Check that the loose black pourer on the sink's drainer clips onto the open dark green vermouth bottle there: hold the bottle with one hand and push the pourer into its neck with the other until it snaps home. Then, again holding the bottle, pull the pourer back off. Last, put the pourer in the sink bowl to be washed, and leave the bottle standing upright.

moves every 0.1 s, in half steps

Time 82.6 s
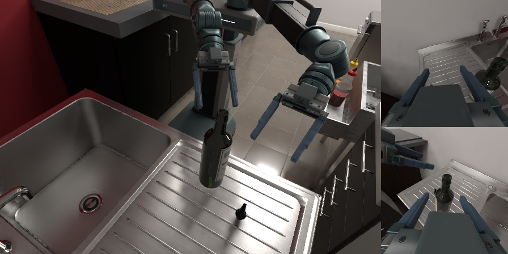C543 R518591363510552415401500488080e510557442 L544588327442547433427505568080e578557394

R500544502e502546498 L499544504e500546500
R500546502e502546498 L499544504e500546498
R500546504e502544498 L500546502e500544498
R499546504e500544498 L500546502e500544498
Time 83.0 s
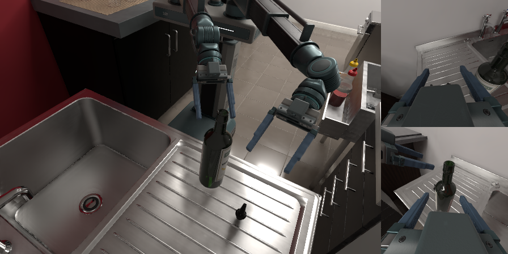C543 R519601363510552415401500488080e510567442 L544598327442547433427505568080e578567394

R498546502e500544498 L498546502e500544498
R498546502e500544496 L499546504e500544498
R500546502e502544498 L499544504e500544498
R500546504e502544498 L500544504e500544498
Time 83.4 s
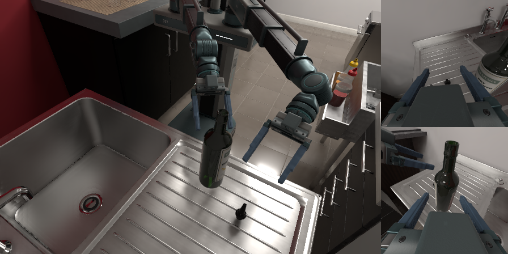C543 R519611363510551415401500488080e510577442 L544608327442547433427505568080e578577394

R500548504e500544498 L500546502e500544498
R498546502e500544498 L500544502e500544498
R498546502e500544498 L498544502e500544498
R498544502e500544498 L498544502e500544498
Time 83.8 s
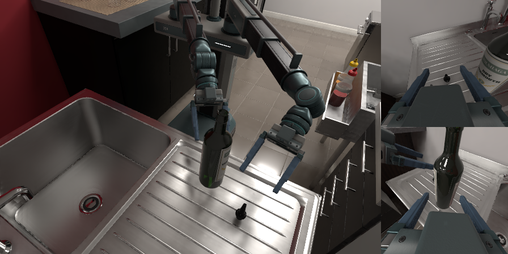C543 R518621363510552415401500488080e510587442 L544618327442547433427505568080e578587394

R499546504e500544498 L498546502e500544498
R500548504e500544498 L500546504e500544498
R500546502e502544498 L500544504e500544500
R500546502e502546498 L500546504e500546498
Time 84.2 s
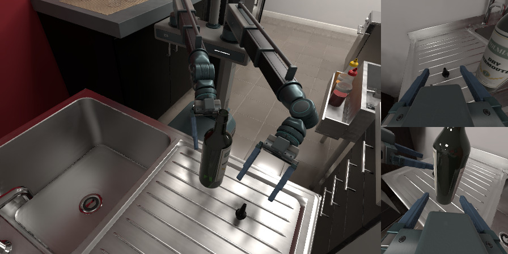C543 R519631363510552415401500488080e510597442 L544628327442547433427505568080e578597394

R498544502e500544498 L498544502e500544498
R498540502e500544500 L498540502e500544500
R498536502e500544502 L498534502e502544502
R500528504e500536502 L500526502e502536502
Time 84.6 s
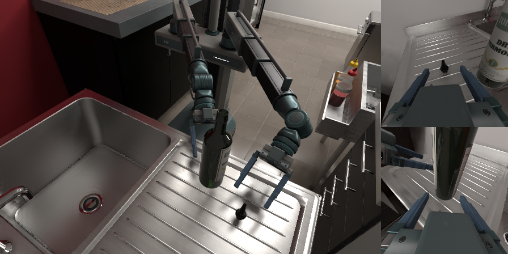C543 R518639363510550414401500488080e510607442 L544636327442546433427505568080e578607395

R500518504e500524500 L500518502e502524500
R500508502e500514498 L500508502e500514500
R498504502e500508498 L499502504e500508500
hold
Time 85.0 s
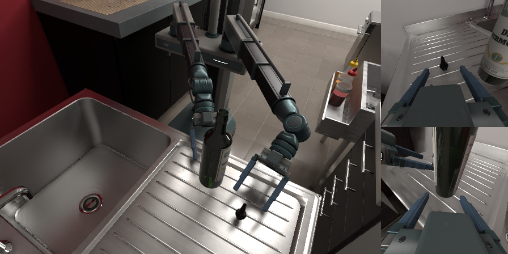C543 R518643363510550414401500488080e510611443 L544640327441545433426505568080e578611395

hold
L500494502
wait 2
L491492489498500500474
L481490476498500500460
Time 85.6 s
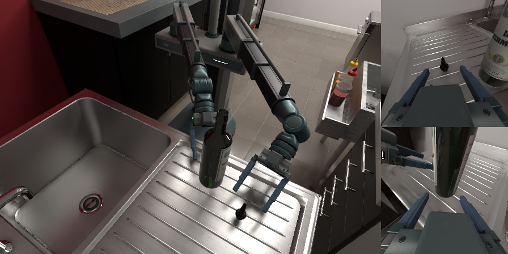C543 R518643363510550414401500488080e510611443 L544639326441545433426506568080e578611394

L474490469498500500460
L474492471500500500460
L479494476500500500473
L486494486
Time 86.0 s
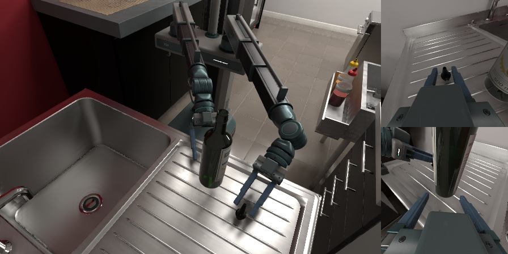C543 R518643363510550414401500488080e510611443 L539639319441544432426506568036e574611388

L491492495
hold
hold
L500494502500500500464
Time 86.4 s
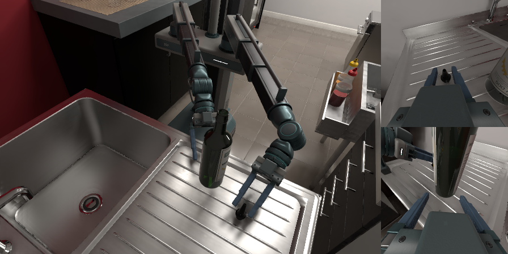C543 R518643363510550414401500488080e510611443 L538639318441544432426506568029e573611387

hold
hold
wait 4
R500494502
R500490502 L500490504
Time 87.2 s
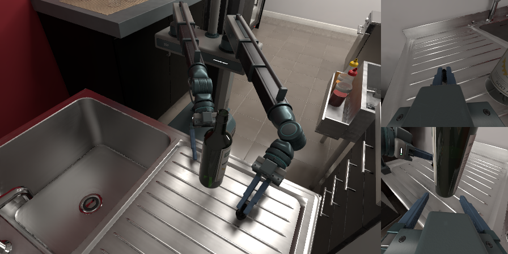C543 R518643363510550414401500488080e510611443 L538639318441544432426506568009e573611387

R500482502e500486498 L500482504e500486500
R499472504e500476498 L500470502e500476498
R499462504e500466500 L498460502e500466498
R498454502e500460500 L498452502e500460498
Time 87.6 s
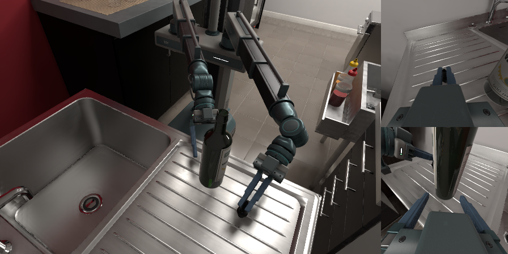C543 R518638364510550414401500488080e510606443 L538634318441544432426506568009e573606387

R500446502e500456500 L499444504e500456500
R500438502e500454502 L500438502e502454502
R500440504e500454502 L500440502e502454500
R498442502e500456500 L498442502e502456500
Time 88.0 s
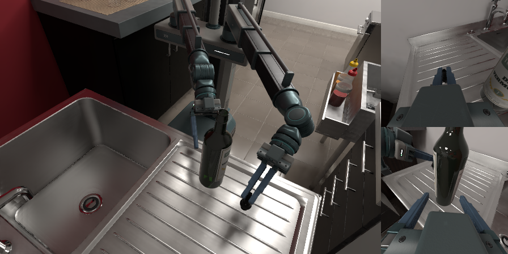C543 R519629363510549413401500488080e510596443 L538625318441543432426506567009e573596387

R498444502e500456500 L499442504e500456500
R498444502e500456500 L499444504e500456500
R500446504e500456500 L500444502e500456498
R500446502e502456498 L500446502e500456498
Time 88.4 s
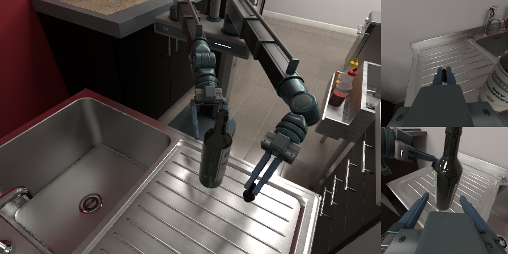C543 R518617363510549413401500488080e510586443 L538614318441543432426506567009e573586387

R500446502e500456498 L498446502e500456498
R498446502e500454500 L499444504e500454500
R499442504e500456500 L499442504e500456500
R499442504e500456500 L500442502e502456500
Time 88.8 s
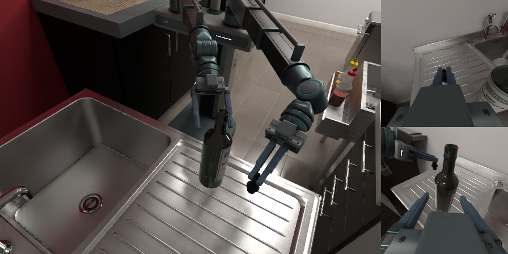C543 R518607363510548413401500488080e510576443 L538604319441543432426506567009e573576387

R500446502e500456500 L500444502e502456498
R500448502e502456498 L498446502e500456498
R500446502e500456498 L499446504e500456498
R499444504e500456500 L499444504e500456500
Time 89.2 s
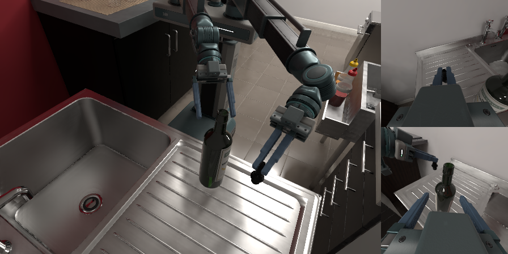C543 R519597363510549413401500488080e510566443 L538594318441543432426506567009e573566387

R499444504e500456500 L500442504e502456500
R498444502e500456500 L500444502e502456498
R500444502e500454498 L500444502e500454498
R498446502e500456498 L498446502e500456498
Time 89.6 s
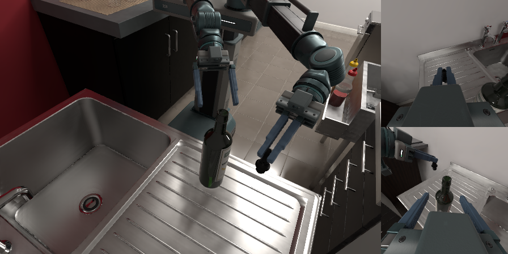C543 R519587363510548413401500488080e510556443 L538584318441543432426506567009e573556387

R499452504e500456498 L499450504e498456498
R499460504e501456494 L499458504e498456496
R500470504e501470496 L498470502e498470496
R500484502e502486498 L498484502e500486496
